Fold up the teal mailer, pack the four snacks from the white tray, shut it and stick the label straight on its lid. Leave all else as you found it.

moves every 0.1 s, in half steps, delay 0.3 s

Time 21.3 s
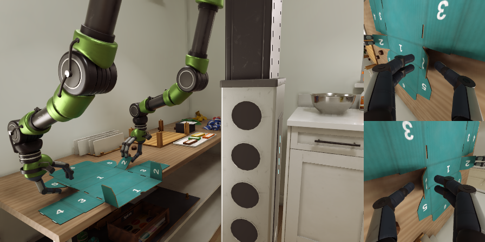C511 R433586505464577447457436437040t500471645i512528647m488528647e513498479 L391586443536577553457564437040t500529646i512472647m488472647e447493388

R470484453491500507500 L533482546511500494500
R470492453485500509500 L531492545515500491500
R470502453485500511500 L532502544517500490500
R471512455484500513500t500501500 L532512544517500490500t500499499
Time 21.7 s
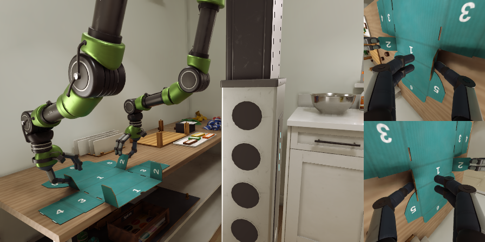C511 R428581498463576446457435438040t500471645i512528647m488528647e513498477 L396581451537576554457565437040t500529646i512472647m488472647e451494389

R474522459484500513500 L529520540517500490500
R478528465485500511500 L525528534515500489500
R482534471485500509500 L521534526513500490500
R488534478 L516534520509500493500
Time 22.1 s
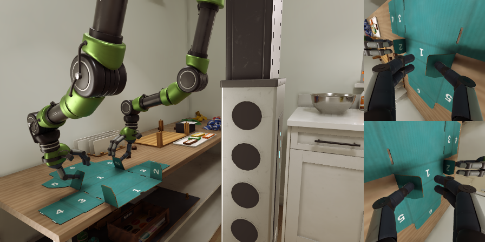C511 R423581490459569440461427443040t500470645i512528647m488528647e511498478 L401581458541569560461573444040t500529645i512472647m488472647e450493391

R494524484 L512524514
R498482490502500501500 L506484507500500500500
R505438498505500498500 L503438497496500505500t500501501
R526408506509500495500 L503406473491500507500
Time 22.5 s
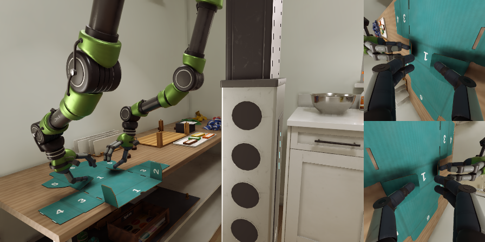C511 R420587486456562435465422449039t500471645i512528647m488528647e506496480 L404587463544562565465578449039t500528645i512472647m488472647e445490395

R551404517512500492500 L508402445487500510500
R585430525513500490500 L511428411487500510500
R606462531513500490500t500499500 L512462388488500508500
R617496542512500492500 L505496374489500506500
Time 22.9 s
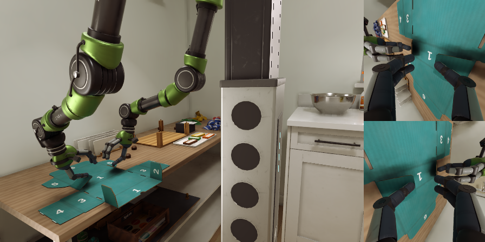C511 R421578486457565437464424447039t500472645i512528647m488528647e514499476 L404578462543565563463576447040t500529646i512472647m488472647e454495388

R614520554509500493500 L492520373490500504500
R607538566507500494500 L478538376491500505500
R600548577506500496500 L466548379494500504500
R596554581506500496500 L459554381494500504500
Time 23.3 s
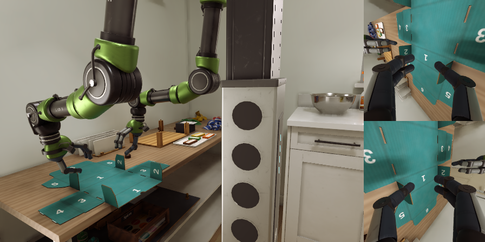C511 R440572493460572443460430441040t500471645i512528647m488528647e527500470 L405572441539572558459570441040t500530646i512472647m488472647e463499379

R595556583506500496500 L456554382494500504500
R590556581507500494500 L459554385493500506500
R582554573506500496500 L463552396494500504500
R557550550 L477550430494500504500
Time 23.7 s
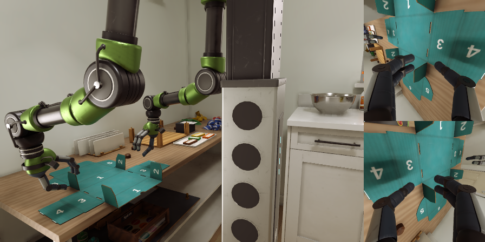C511 R454580504461574445458432439040t500471645i512528647m488528647e529500469 L399580424538574556458567439040t500530646i512472647m488472647e462499376

R531544524 L489544463
R510530506503500499500 L500530489
hold
hold
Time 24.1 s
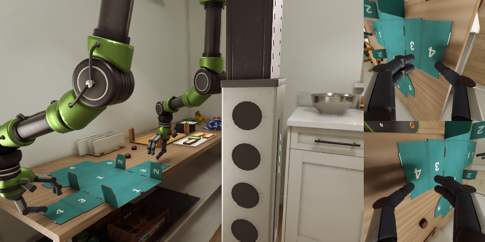C511 R467590515463576446457435438040t500471645i512528647m488528647e528500472 L393589408537576554457565437040t500530646i512472647m488472647e457498375

L502502501t500501500
Rt500498501
hold
R498500495t500497501 L505500504t500502500
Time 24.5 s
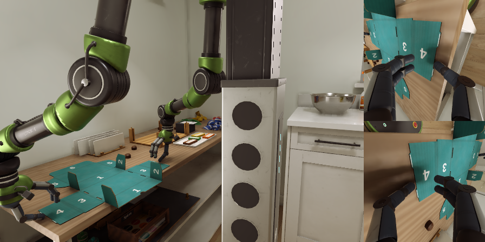C511 R467591515463576447457435437038t500473645i512528647m488528647e527500472 L393591408536577553456564437039t500528645i512472647m488472647e456497375

R495500487 L507500509t500503500
R492500482t500496501 L512500514
R490500476t500496501 L515498517t500503501
R490494478 L515492517t500503501
R492484484t500495501 L510484513
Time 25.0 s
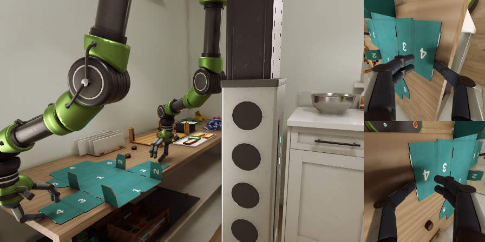C511 R467591514463577447457436437038t500473645i512528647m488528647e528500471 L394591409536577553456564437039t500528645i512472647m488472647e457498375

R495474487 L509474510t500502501
R496466490 L508466508
R494460489t500502500 L509460510t500498500
R492454484t500504500 L514456514t500496500
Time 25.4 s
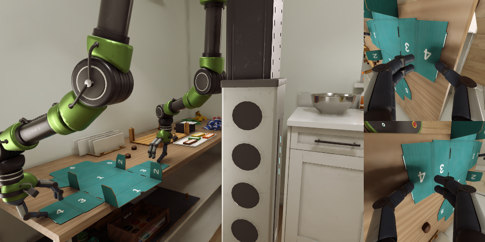C511 R465590512463577447456436437044t500466646i512528647m488528647e529500470 L395589411536577553456564437044t500533646i512472647m488472647e459498375

R486454477t500506499 L518454520t500494499
R482456471t500509499 L521456526t500492499
R480462466t500511498 L525460532t500490498
R476466459t500512498 L530466537503502497500t500489498
